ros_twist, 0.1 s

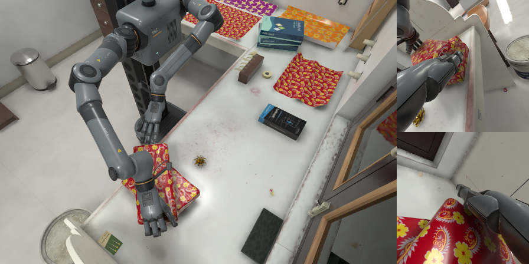R 636 -655 941, 24 -10 -97, 70 -67 24, 0, tips 66 95 80, 26 72 101, 6 85 111, -16 79 106. L 348 -375 926, 5 -7 -100, -41 91 -8, 29, tips 58 -103 74, 33 -143 96, 6 -156 98, -22 -147 94. Camera 837 -724 1759, -32 45 -84, 81 58 0

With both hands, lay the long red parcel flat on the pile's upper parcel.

right_twist: {linear: {x: 0.042, y: -0.041, z: 0.097}, angular: {x: 0.00, y: 0.00, z: 0.00}}
right_gripper: {position: 0.000}
right_thumb: {thumb_x: 0.000, thumb_y: 0.000, thumb_z: 0.000}
right_index: {index_x: -0.001, index_y: -0.015, index_z: -0.007}
right_middle: {middle_x: 0.000, middle_y: 0.000, middle_z: 0.000}
right_ring: {ring_x: 0.000, ring_y: 0.000, ring_z: 0.000}
left_twist: {linear: {x: -0.071, y: 0.078, z: 0.010}, angular: {x: 0.00, y: 0.00, z: 0.00}}
left_gripper: {position: 0.033}
left_thumb: {thumb_x: 0.000, thumb_y: 0.000, thumb_z: 0.000}
left_index: {index_x: 0.000, index_y: 0.000, index_z: 0.000}
left_middle: {middle_x: 0.000, middle_y: -0.003, middle_z: -0.009}
left_ring: {ring_x: 0.000, ring_y: 0.000, ring_z: 0.000}
